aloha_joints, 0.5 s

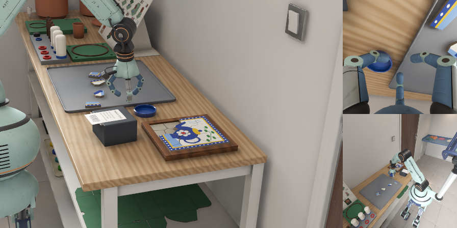R joints 101 32 109 25 40 -111, -95 -486 49, 7 -7 -100, 99 -13 7, 50, tips 0 -34 135, 28 17 134, -29 17 134. Torso joints 144. Base. Camera -1803 6 813, 85 -33 -42, -34 -94 4
[1.755, 0.555, 1.908, 0.433, 0.704, -1.946, 0.35, 0.000, -0.034, 0.135, 0.028, 0.017, 0.134, -0.029, 0.017, 0.134, 0.144, 0.000, 0.000, 0.000]

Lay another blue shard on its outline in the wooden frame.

[1.524, 0.417, 2.133, 0.571, 0.590, -1.516, 0.36, 0.000, -0.034, 0.134, 0.028, 0.016, 0.133, -0.028, 0.017, 0.134, 0.144, 0.000, 0.000, 0.000]
